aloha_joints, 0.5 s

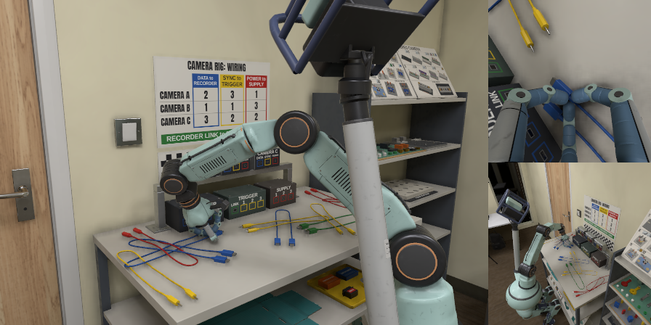R joints -36 30 78 -38 81 -52, 494 189 856, 11 -55 -83, -15 82 -56, 8, tips 0 -11 131, 11 5 133, -11 6 133. Torso joints 91. Base. Camera -403 773 1296, 77 -61 -20, -62 -79 0
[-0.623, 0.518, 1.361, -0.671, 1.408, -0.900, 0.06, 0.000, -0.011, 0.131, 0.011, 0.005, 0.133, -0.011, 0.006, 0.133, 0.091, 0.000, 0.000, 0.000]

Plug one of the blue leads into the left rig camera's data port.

[-0.624, 0.511, 1.361, -0.673, 1.416, -0.903, 0.00, 0.000, -0.007, 0.130, 0.005, 0.003, 0.130, -0.004, 0.003, 0.129, 0.091, 0.000, 0.000, 0.000]
